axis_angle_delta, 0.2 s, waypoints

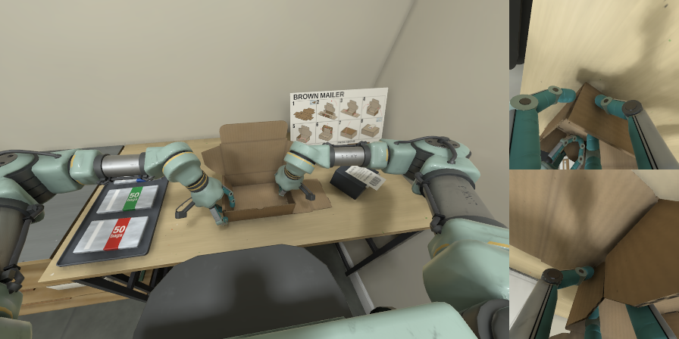R 492 -173 13, 33 2 -95, -4 100 0, 2, tips 0 -9 142, -1 5 143, -13 4 146. L 411 50 37, 0 -31 -95, 38 88 -29, 35, tips 0 10 146, 32 -19 138, -24 -17 153. Base. Camera 104 -11 531, 69 -9 -72, -13 -99 0

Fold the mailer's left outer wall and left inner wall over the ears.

right position: -0.3 -0.2 -1.0; rotation: -0.16 0.93 -0.33 1.1; gripper: 0.0; thumb: 0.0 1.3 -0.7; index: -0.6 -1.1 -0.6; middle: 0.3 -0.6 -0.2
left position: 0.0 0.1 -0.1; rotation: 0.54 0.71 0.46 0.3; gripper: 2.0; thumb: 0.0 -0.9 -0.5; index: -0.1 0.1 0.0; middle: 0.5 0.7 0.0
base: 0.0 0.0 0.0
